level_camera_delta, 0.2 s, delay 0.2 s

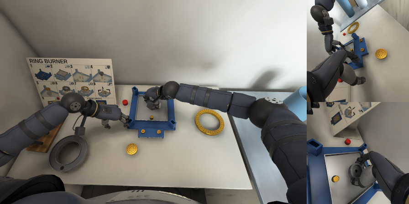R -8 607 421, 0 100 1, -68 0 73, 49, tips 15 13 124, 24 77 125, 6 78 125, -10 43 56, -22 42 51. L -170 572 274, 0 100 -1, -97 0 -23, 58, tips 15 -10 125, 23 -83 126, 6 -83 126, -10 -40 66, -21 -39 59. Base. Head 6 54. Camera 672, 0 81 58, 100 0 0

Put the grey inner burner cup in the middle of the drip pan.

R500501500500500500503t500498500i500502500m500502500r500500500l500500500 L530511462500501501499t500500500i500500500m500500500r500500500l500500500 B500500500 E500500
